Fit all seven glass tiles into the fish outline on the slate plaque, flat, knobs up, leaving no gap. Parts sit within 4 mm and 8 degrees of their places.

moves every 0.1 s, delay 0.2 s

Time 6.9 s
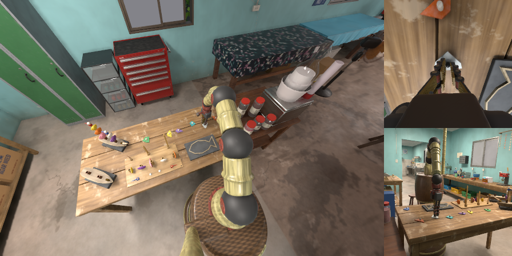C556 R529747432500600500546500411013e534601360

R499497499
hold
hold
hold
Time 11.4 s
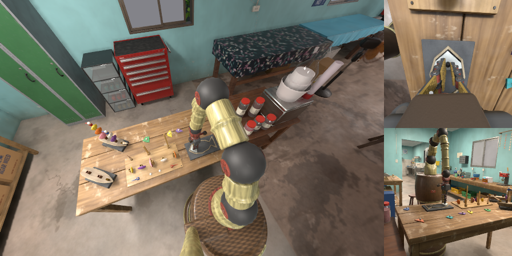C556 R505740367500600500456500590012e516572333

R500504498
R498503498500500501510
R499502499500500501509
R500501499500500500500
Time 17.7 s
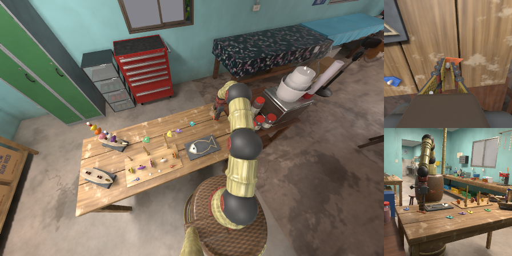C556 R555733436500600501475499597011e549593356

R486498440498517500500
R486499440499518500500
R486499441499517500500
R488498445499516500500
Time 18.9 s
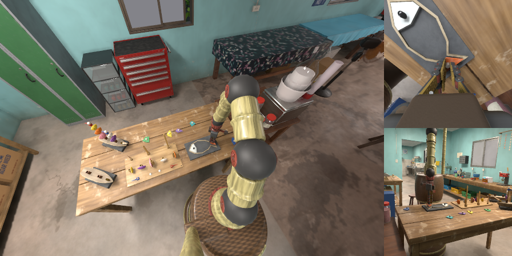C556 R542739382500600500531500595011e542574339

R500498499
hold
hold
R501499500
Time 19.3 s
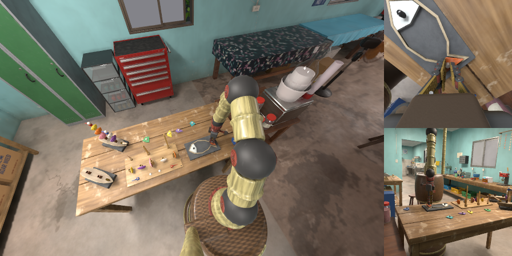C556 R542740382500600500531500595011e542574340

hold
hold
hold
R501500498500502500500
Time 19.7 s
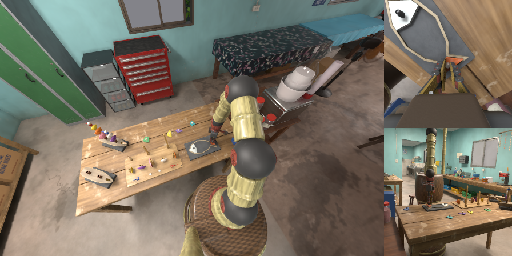C556 R542740382500600500530500595011e542575340

R501501497500503500500
R501503497
R500504498500501500500
R500505499
R500504500500500500510
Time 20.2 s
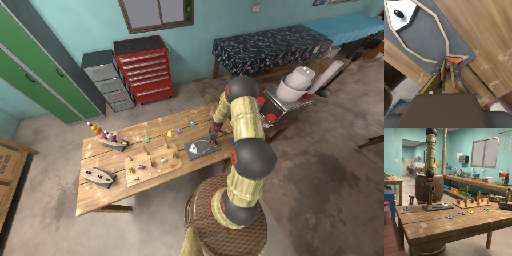C556 R543741381500600500533500594011e542575340

R501502499
R501500499501500500500
hold
hold
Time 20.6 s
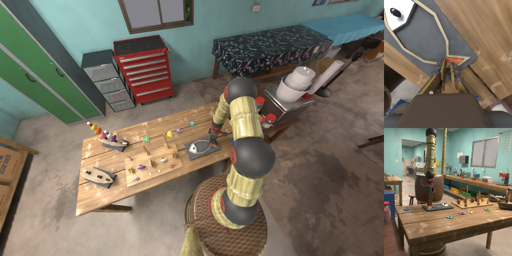C556 R543743381500600499533500594011e542577341

hold
hold
hold
hold
hold
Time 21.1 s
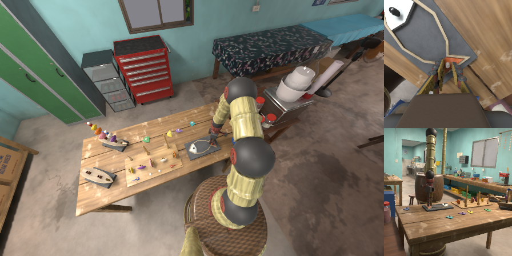C556 R543744381500600500533500594021e542577341

hold
R500498498
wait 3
R500488499
R498477500
R489472502500499500500
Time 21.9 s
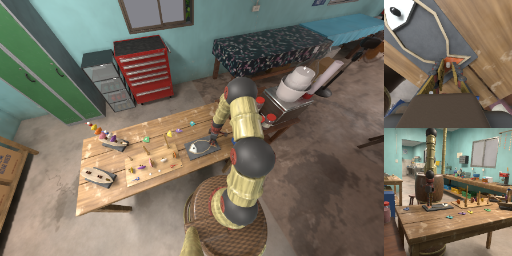C556 R543743381500600500533500594021e542577341

R478475503500498500527
R465484508500497500500
R454494511500497500500
R445500512499496500500
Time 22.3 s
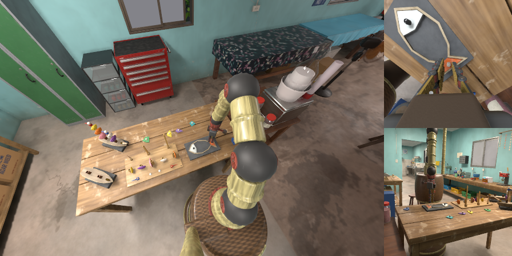C556 R538734382500600500532499595021e539570337

R440499513500495501500
R438498513500495501500
R438498513500495501500
R438499513500495501500
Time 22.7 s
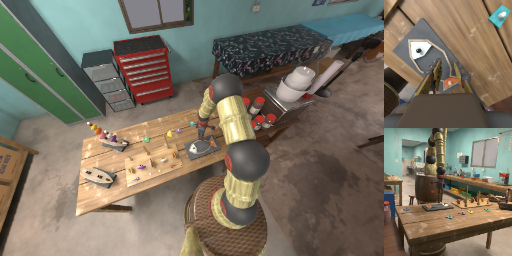C556 R516733388501600500527500596040e525571337

R438498514500495501500
R439499514500495501500
R439499515501495502500
R439501514500495502500
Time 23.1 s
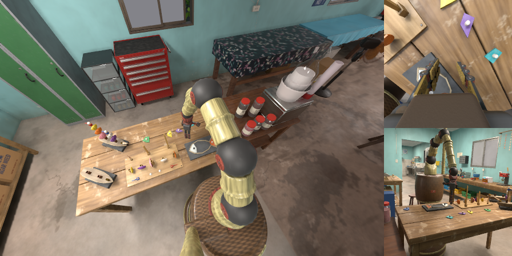C556 R489733394501600500519500598048e510577338

R440502514500495501500
R444509512500496501500
R451515511501496501500
R462515509501497501500
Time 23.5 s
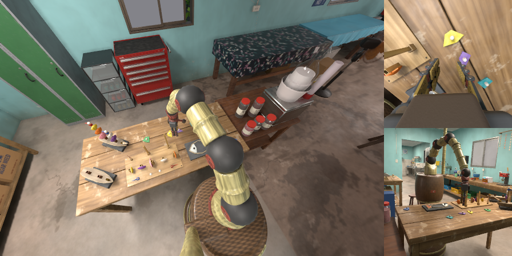C556 R462733400501600499512500599048e496585339

R474509506501498502500
R488503503
hold
Re496505506
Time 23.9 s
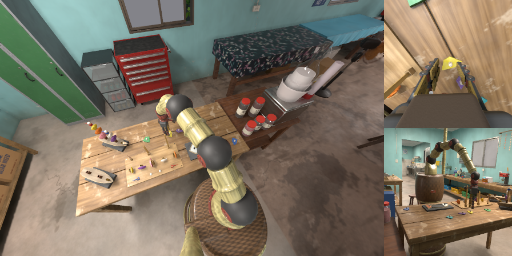C556 R445740404501600500508500600048e488597340

R502499499500500500500
hold
hold
hold
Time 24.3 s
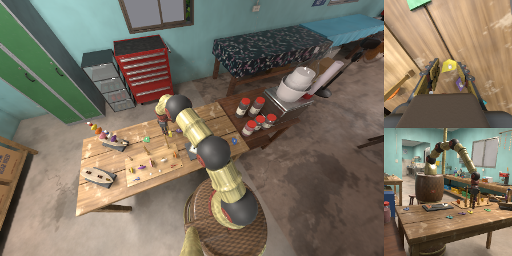C556 R444740405500600500507500600048e486597341

R501497499
R502496499
hold
hold
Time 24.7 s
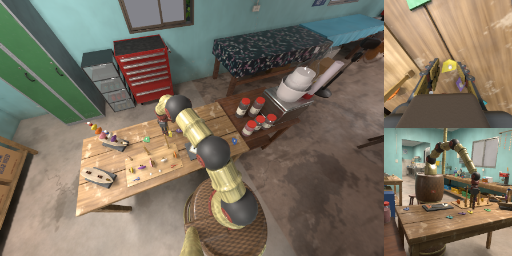C556 R444740405500600500507500600048e486597341

hold
R507505501500500500482
R512511502
R513514502
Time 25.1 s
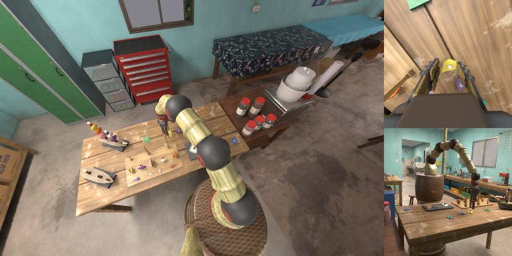C556 R444740405500600500507500600048e486597341

R510512503
R506509501500500500460
R503504499500500500464
hold
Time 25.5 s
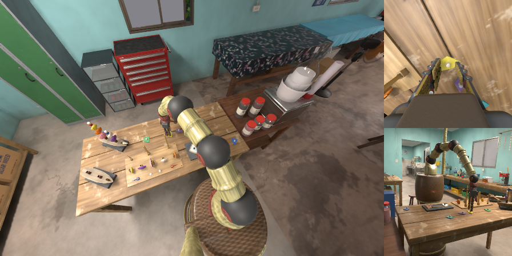C556 R448746406500600500507500600037e488601343

R501498499
hold
hold
R501498499
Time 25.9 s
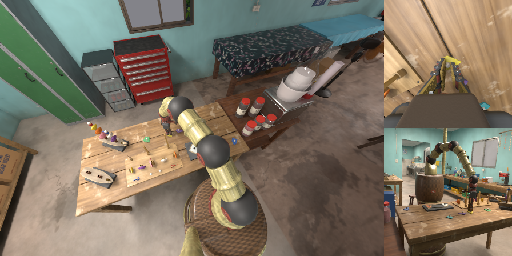C556 R449747406500600500507500600013e488602344

hold
hold
R501499498
hold
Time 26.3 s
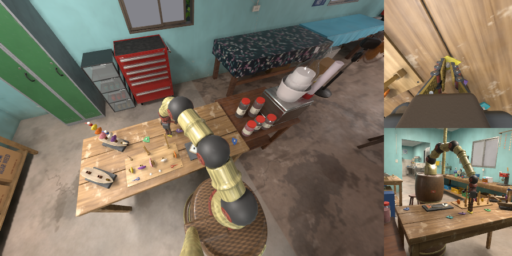C556 R449747406500600500507500600012e488602344

hold
R501490499
R503481499500501500500
R509472497501508501500
R518470493500517500500
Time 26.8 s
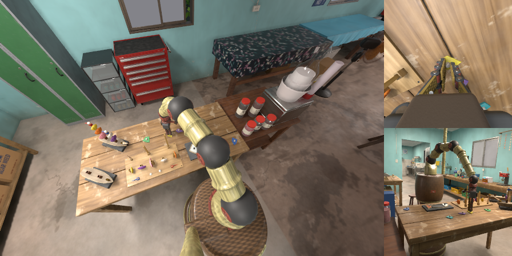C556 R449747405501600499507501600012e488601343

R528472490500528500500
R536477488499536500500
R543485485499543500500
R546490484499548500500
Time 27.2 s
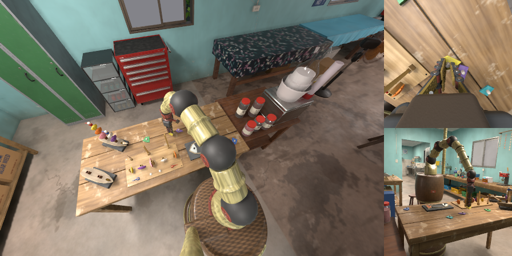C556 R455735404500600501532499595012e493589340

R547495483499550499500
R547497484499550499500
R548498483500549499500
R548498483500549500500
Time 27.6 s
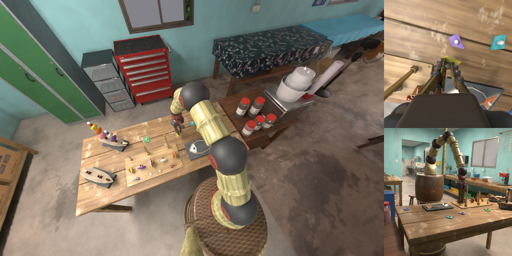C556 R474731397499600500585500553012e503579338

R548498483500550500500
R548499483499550499500
R547499483499550499500
R547499483500550500500
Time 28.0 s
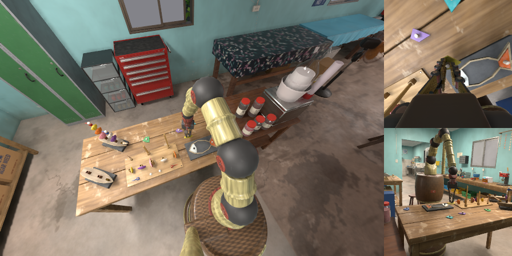C556 R494731390499600500598501481012e514573336

R548498484500549500500
R548498483499549499500
R544498484499546499500
R538500487500540499500
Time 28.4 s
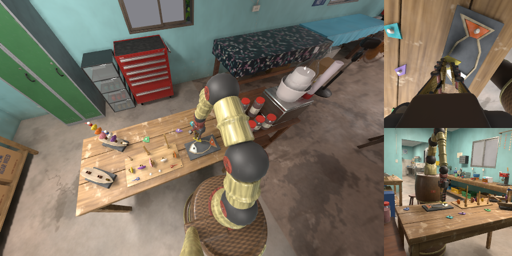C556 R514731383499600500559501419012e525569335

R529508489500531499500
R521517492500522499500
R511519496500512499500
R503515499
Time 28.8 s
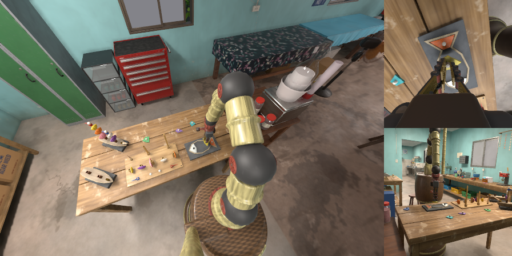C556 R530733378500600500503500400012e534568334

R500508499
hold
hold
R500500499
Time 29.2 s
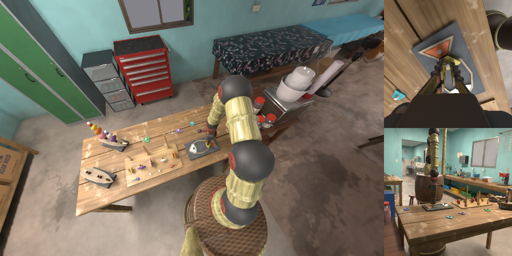C556 R533740376501600500492500400012e535573338

R499503500
R499504500
R500504500
R501504499
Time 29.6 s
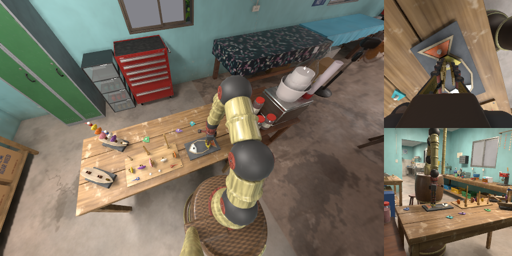C556 R533741377500600500493500400012e535574339

R502504499500500501510
R502502500500500501509
R502500500
hold
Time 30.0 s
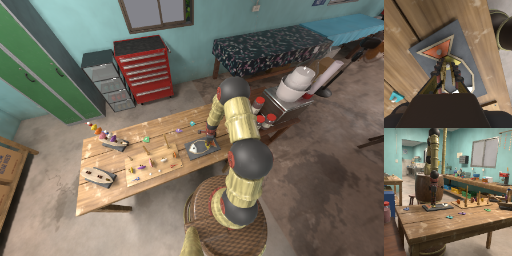C556 R533743377500600500493500400012e536576340

R500500499
hold
hold
hold
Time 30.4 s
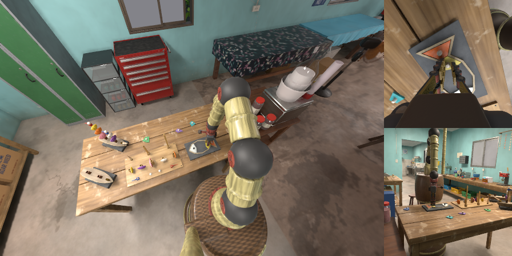C556 R533744377500600500493500400020e536576340

hold
R501487499
R500477500
R496472508501494500500
R490475517500487500527
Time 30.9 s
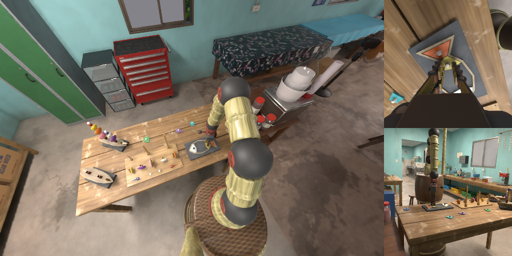C556 R533742376500600499493499400021e536575339

R484483531500480500500
R480494540500473500500
R476499546500468500500
R474499551500465500500
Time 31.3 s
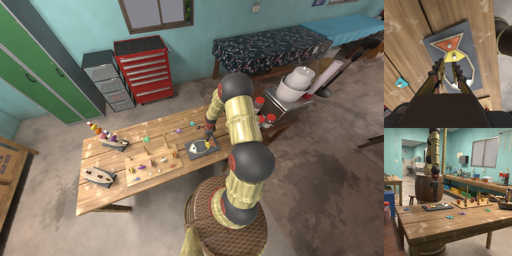C556 R529732385500600500510500401021e534570337

R472498552500463500500
R473499551501463500500
R473500551501464501500
R473503551501464501500
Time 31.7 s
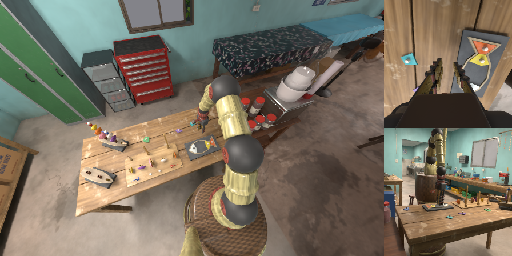C556 R518733406500600499558499419035e528578345

R475509548501466501500
R478515542501470501500
R484514533501477501500
R489509523502484500500
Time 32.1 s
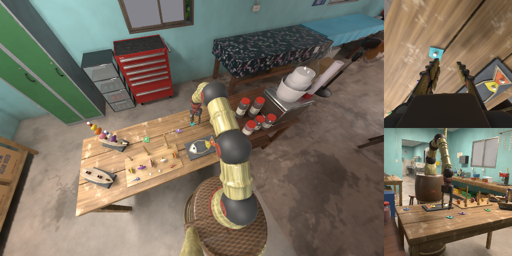C556 R506735428500600499592499460048e522593354

R495503511502492500500
hold
R502498499501500501500
hold
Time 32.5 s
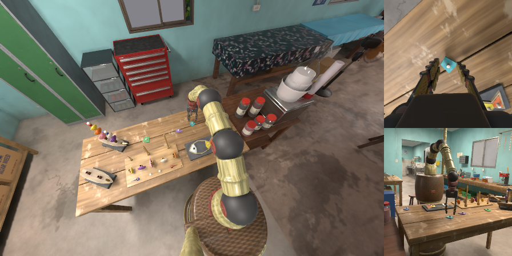C556 R501740438501600499599499484048e519604358

R501499499
hold
hold
R501504494500500500482
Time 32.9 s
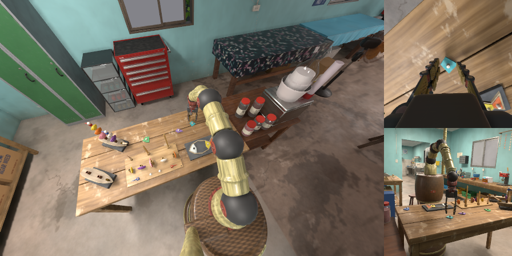C556 R501740439500600500599500485048e519604359

R501510490
R500514490
R500513492
R501509494
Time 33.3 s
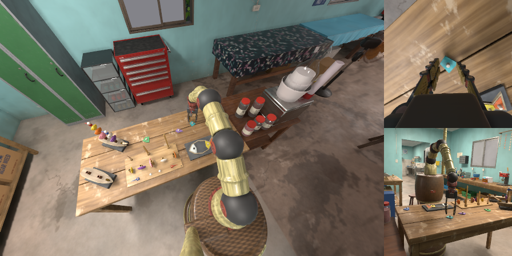C556 R501743437500600500599500485048e519604358

R501504497500500500460
R501499500501500500465
hold
hold
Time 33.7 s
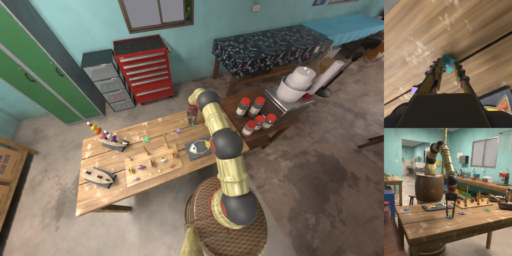C556 R501747435500600500599500485027e518607359

hold
R501490499
R502480497
R505472489500504501500
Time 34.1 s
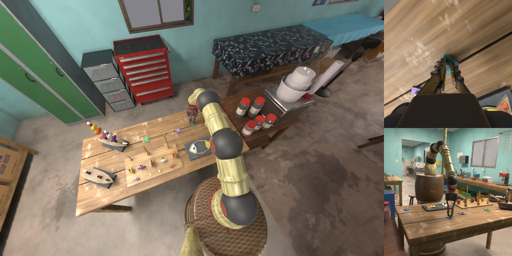C556 R501747435500600500599500485012e518606359

R509470478499508500500
R514473466499512500500
R518479456499516500500
R522486447499519500500
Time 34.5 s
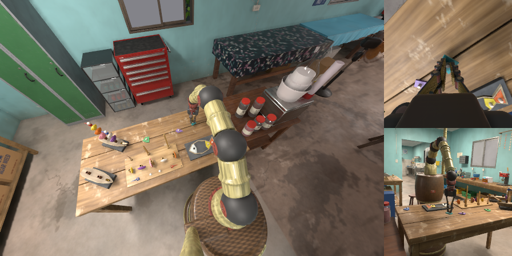C556 R502738430500600500598500479011e520596354

R524491442499520500500
R525495440499521500500
R524498441499521500500
R522499445499520500500
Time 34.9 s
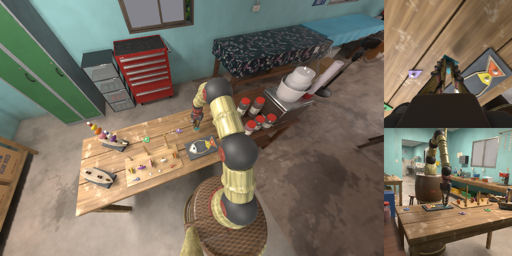C556 R511731409500600501589501454011e524579344

R520501451499518499500
R516508462499514499500
R511517473499510500500
R506519486
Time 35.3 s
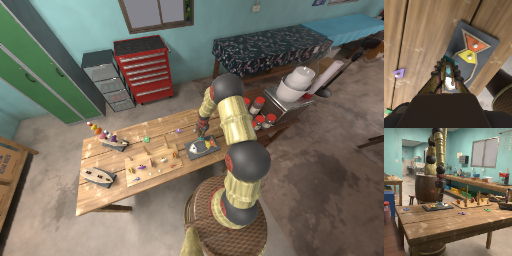C556 R520731386500600501571501430011e528570336

R503516495
R501507500
hold
hold
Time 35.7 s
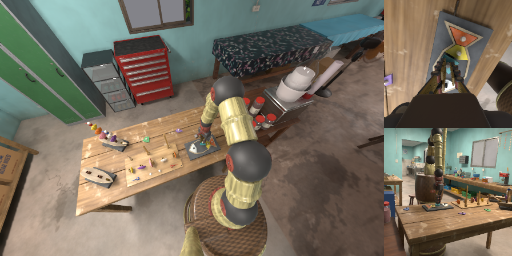C556 R523739379500600500564500424011e529574337

hold
R501501499500501500500
R501503500
R501504500
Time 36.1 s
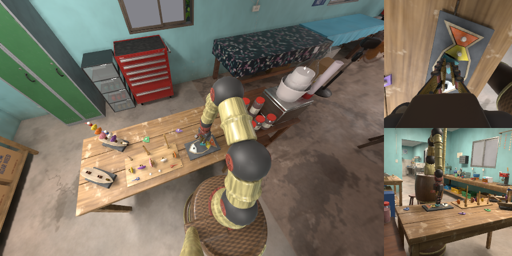C556 R523740379500600500565500424011e529574338

R501504500
R501504500
R502504500500500500510
hold
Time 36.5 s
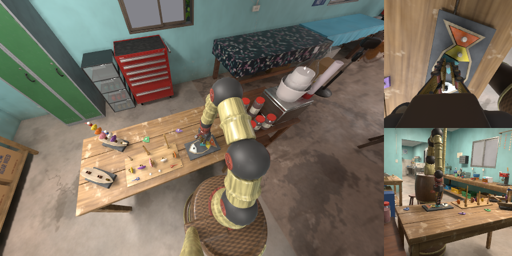C556 R523742379500600500564500423011e529576339

R501501499
hold
hold
hold
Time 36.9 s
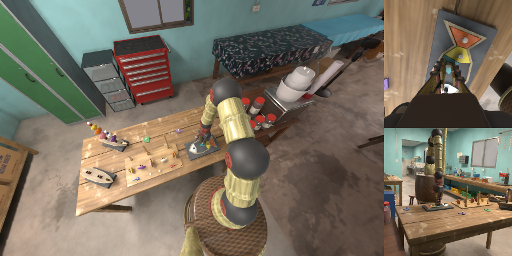C556 R523744380500600500564500423017e529577340

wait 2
R501488499
R499477500500501500500
R492471506501504500500
R482474512500507500527
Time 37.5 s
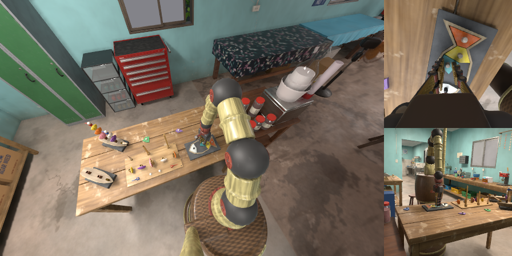C556 R523742379500600499564499423021e529576339

R470484520500511500500
R461494527500515500500
R454499533500518500500
R450501535500519501500
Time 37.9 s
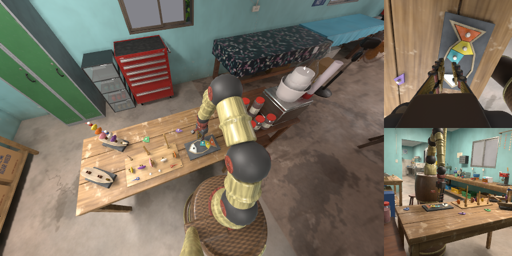C556 R515732385500600500556500417021e525571336

R448502535500520501500
R449504535500520501500
R453509533501519501500
R458515528501517501500
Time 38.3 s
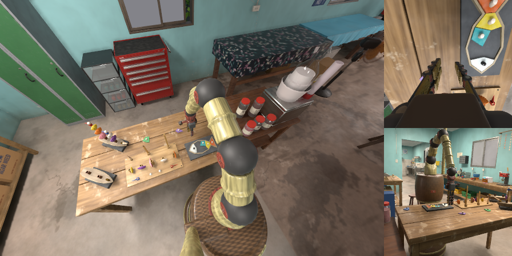C556 R494733400501600499530499405043e514579341

R468514522501513501500
R478509516501509501500
R490503508
R498499501
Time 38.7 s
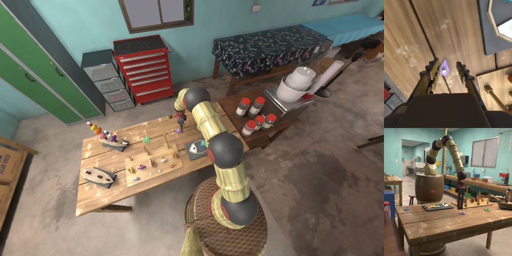C556 R476739412501600499505499400048e504592346

R502498498501500501500
hold
R501500499500500501482
R496505500
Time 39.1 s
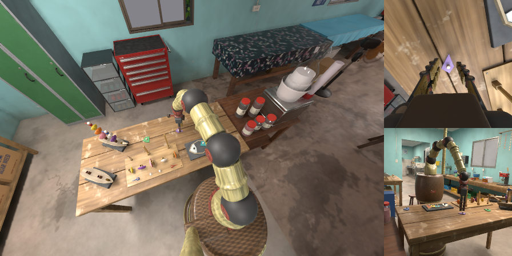C556 R473740414500600500502500400048e502594347

R492511499500500500500
R491513498
R492511498
R496507498500500500460
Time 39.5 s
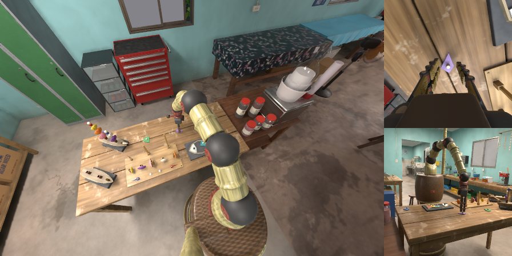C556 R471743414500600500502500400048e501597348

R500503499500500500464
hold
hold
hold
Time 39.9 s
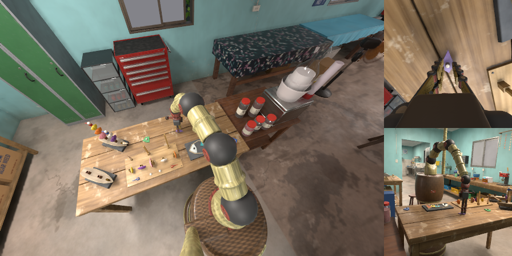C556 R469747414501600499502499400019e499601349

R501489499
R502480498501499501500
R507472495501492501500
R514471489500483500500
